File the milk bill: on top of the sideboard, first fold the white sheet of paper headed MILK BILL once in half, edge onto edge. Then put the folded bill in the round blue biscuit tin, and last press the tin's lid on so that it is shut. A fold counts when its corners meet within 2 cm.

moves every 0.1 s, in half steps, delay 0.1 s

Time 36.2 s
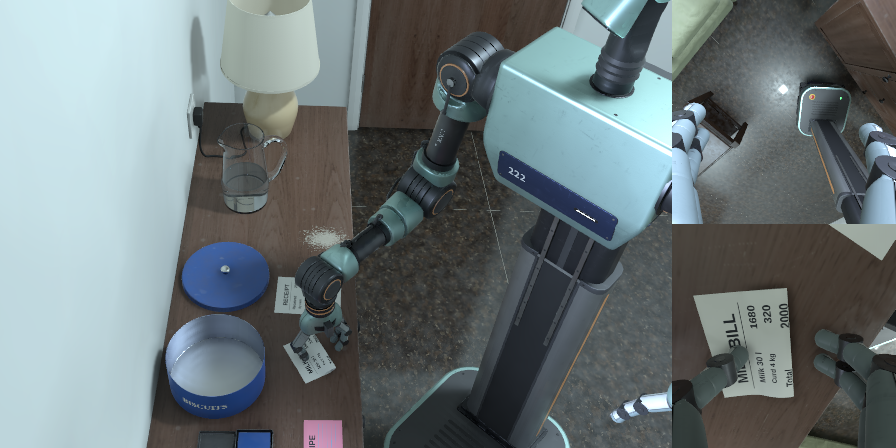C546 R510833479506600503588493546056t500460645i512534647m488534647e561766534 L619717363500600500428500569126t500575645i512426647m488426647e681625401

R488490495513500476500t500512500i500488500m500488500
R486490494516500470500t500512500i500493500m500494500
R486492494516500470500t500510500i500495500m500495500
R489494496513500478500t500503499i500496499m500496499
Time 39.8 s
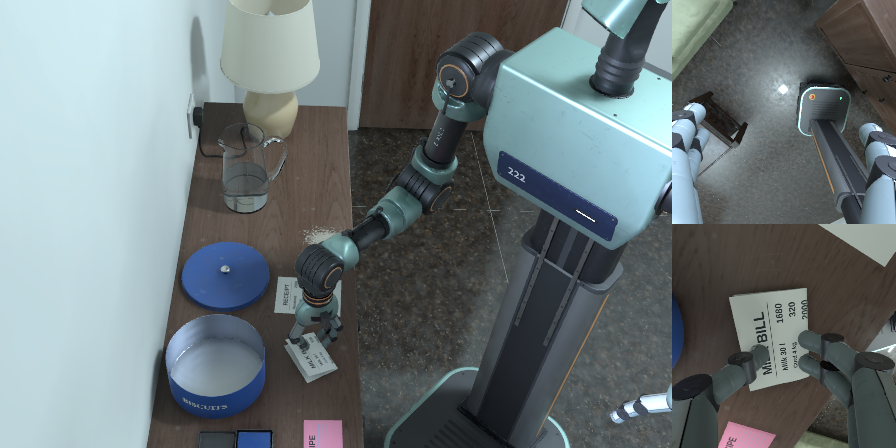C546 R506826479500600500588500547023t500479645i512519647m488519647e560765537 L619717363500600500428500569126t500575645i512426647m488426647e681625401

R491502536500494500500t500503499i500497499m500497499
R494510523t500499500i500499500m500501500
R497520508t500500501i500501500m500500501
R498524501
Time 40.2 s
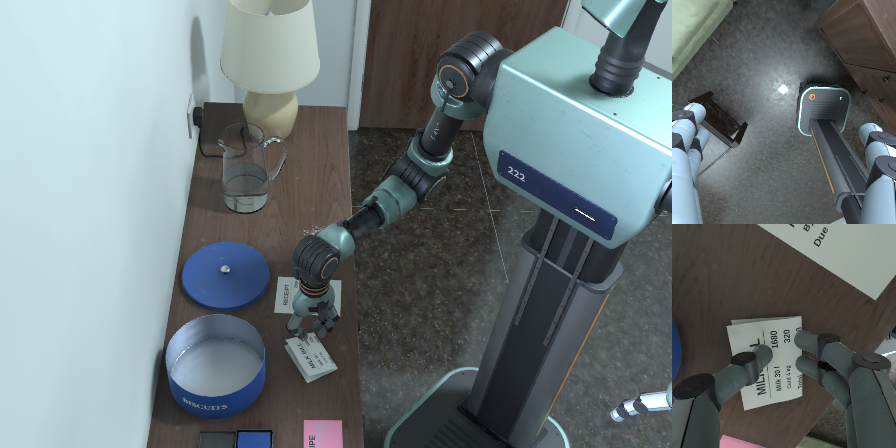C546 R504827485500600500587500550019t500481645i512517646m488518646e558764543 L619716364500600500428500569126t500575645i512426647m488426647e681625401

R499524498i500501500
R500522500m500499500
R500518500
R501514502t500500499
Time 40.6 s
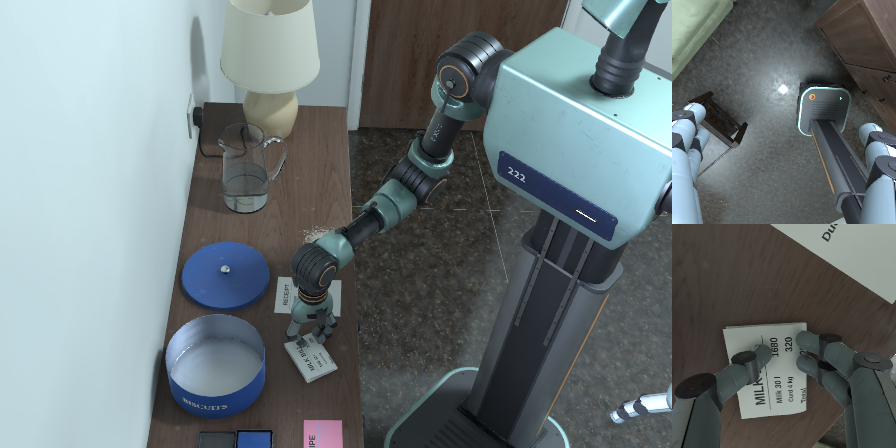C546 R504832485500600500587500550020t500481646i512518647m488518647e558764542 L619717363500600500428500569126t500575645i512426647m488426647e681625401

R501512502
R501508502
hold
Rt500501500
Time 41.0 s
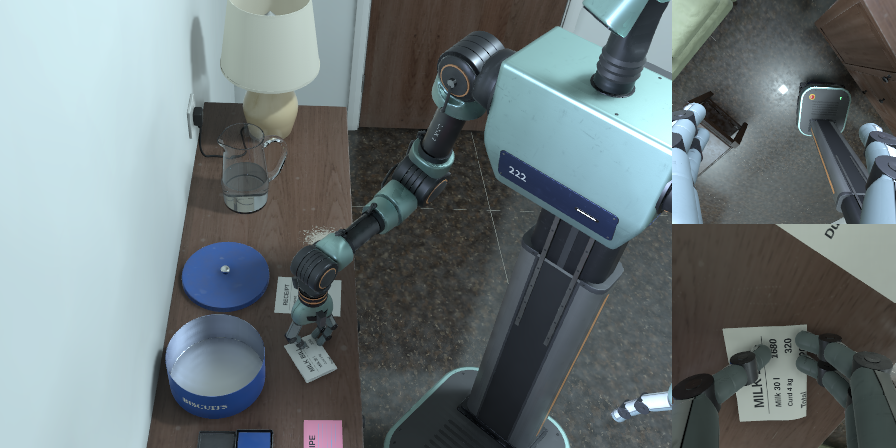C546 R504834485500600500587500550020t500480645i512518646m488518646e558764541 L619716364500600500428500569126t500575645i512426647m488426647e681625401

R501504502
R501494502
R501482502
R503470496
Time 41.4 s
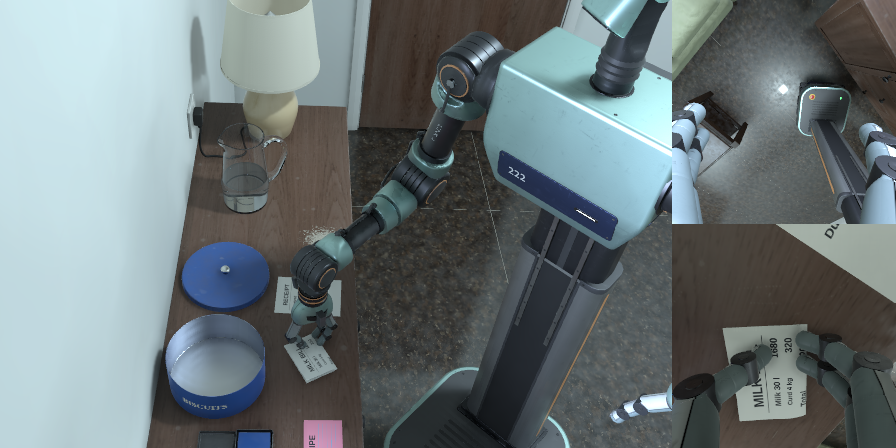C546 R503833484500600500587500550020t500481645i512518646m488518647e558764541 L619717363500600500428500569126t500575645i512426647m488426647e681625401

R510468488
R519474475
R524486463
R527500455
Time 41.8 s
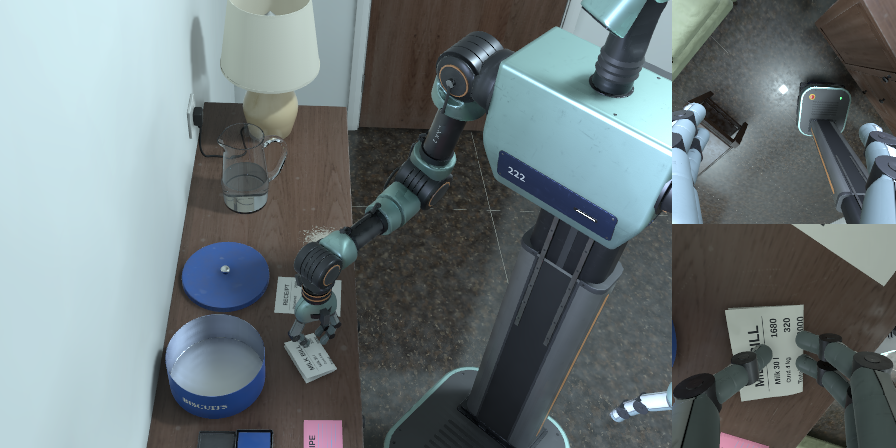C546 R506828481500600500587500550019t500481645i512518646m488518647e560765540 L619716364500600500428500569126t500575645i512426647m488426647e681625401

R528510453
R520518468
R512524483
R504524496
